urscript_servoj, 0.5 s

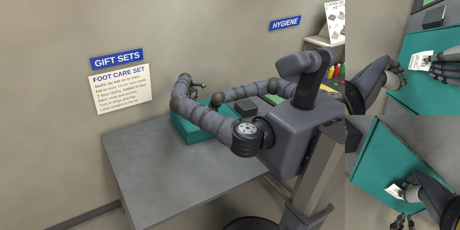R joints 79 7 -93 83 47 -84 -96, 624 18 954, 93 -8 -35, -35 -4 -93, 0, tips 16 43 124, 21 54 125, 4 53 125, -12 49 122, -28 50 109. L joints 91 21 -100 58 106 -52 -19, 689 86 982, -6 6 -100, -63 77 9, 6, tips 15 -36 124, 21 -57 125, 4 -57 126, -12 -58 122, -28 -60 109. Torso joints 719. Base. Camera -423 731 1809, 74 -33 -58, -43 -90 -3
servoj([1.3771, 0.1148, -1.6309, 1.4522, 0.8134, -1.4602, -1.6837]) # right
rq_move(255) # right
set_thumb([0.016, 0.043, 0.124]) # right
set_index([0.021, 0.054, 0.125]) # right
set_middle([0.004, 0.053, 0.125]) # right
set_ring([-0.012, 0.049, 0.122]) # right
set_little([-0.028, 0.050, 0.109]) # right
servoj([1.5903, 0.3738, -1.7384, 1.0052, 1.8507, -0.9120, -0.3274]) # left
rq_move(239) # left
set_thumb([0.015, -0.036, 0.124]) # left
set_index([0.021, -0.057, 0.125]) # left
set_middle([0.004, -0.057, 0.126]) # left
set_ring([-0.012, -0.058, 0.122]) # left
set_little([-0.028, -0.060, 0.109]) # left
set_torso([0.719])
set_base([0.000, 0.000, 0.0000])

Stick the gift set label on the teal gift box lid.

servoj([1.3709, 0.1061, -1.6282, 1.4258, 0.8618, -1.4616, -1.7060]) # right
set_thumb([0.017, 0.060, 0.117]) # right
set_index([0.020, 0.043, 0.120]) # right
set_middle([0.004, 0.046, 0.121]) # right
set_little([-0.028, 0.051, 0.109]) # right
rq_move(240) # left
set_ring([-0.012, -0.059, 0.122]) # left
set_little([-0.028, -0.061, 0.109]) # left
set_base([0.000, 0.000, 0.0001])
